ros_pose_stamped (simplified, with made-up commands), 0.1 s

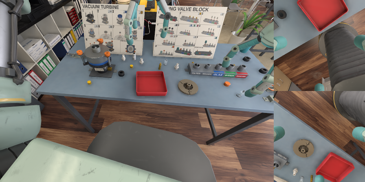R 387 -226 271, 0 0 -100, -29 96 0, 111, tips 0 -65 147, 54 32 147, -54 32 147. L 460 91 320, 0 0 -100, 13 -99 0, 110, tips 0 66 147, 54 -31 147, -54 -31 147. Base. Head 14 52. Camera 98 17 487, 59 15 -79, 25 -97 0
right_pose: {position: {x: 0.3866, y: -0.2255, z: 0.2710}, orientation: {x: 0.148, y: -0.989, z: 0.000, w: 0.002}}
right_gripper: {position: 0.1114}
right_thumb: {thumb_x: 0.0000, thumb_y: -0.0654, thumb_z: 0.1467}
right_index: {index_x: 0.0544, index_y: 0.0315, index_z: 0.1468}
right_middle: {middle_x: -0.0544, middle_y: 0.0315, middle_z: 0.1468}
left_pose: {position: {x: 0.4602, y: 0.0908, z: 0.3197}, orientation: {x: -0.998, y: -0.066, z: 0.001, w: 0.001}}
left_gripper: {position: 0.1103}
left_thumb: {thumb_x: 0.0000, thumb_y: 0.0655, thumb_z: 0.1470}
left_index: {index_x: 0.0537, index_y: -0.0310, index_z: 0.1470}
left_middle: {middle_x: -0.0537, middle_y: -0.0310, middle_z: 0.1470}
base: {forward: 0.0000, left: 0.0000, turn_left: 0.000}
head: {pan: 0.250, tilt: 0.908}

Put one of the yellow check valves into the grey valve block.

right_pose: {position: {x: 0.4102, y: -0.1687, z: 0.2358}, orientation: {x: 0.156, y: -0.988, z: -0.001, w: -0.001}}
right_gripper: {position: 0.0940}
right_thumb: {thumb_x: 0.0000, thumb_y: -0.0594, thumb_z: 0.1467}
right_index: {index_x: 0.0444, index_y: 0.0255, index_z: 0.1468}
right_middle: {middle_x: -0.0444, middle_y: 0.0255, middle_z: 0.1468}
left_pose: {position: {x: 0.4713, y: 0.1688, z: 0.3085}, orientation: {x: -0.989, y: -0.151, z: 0.001, w: 0.001}}
left_gripper: {position: 0.0942}
left_thumb: {thumb_x: 0.0000, thumb_y: 0.0591, thumb_z: 0.1470}
left_index: {index_x: 0.0443, index_y: -0.0256, index_z: 0.1470}
left_middle: {middle_x: -0.0443, middle_y: -0.0256, middle_z: 0.1470}
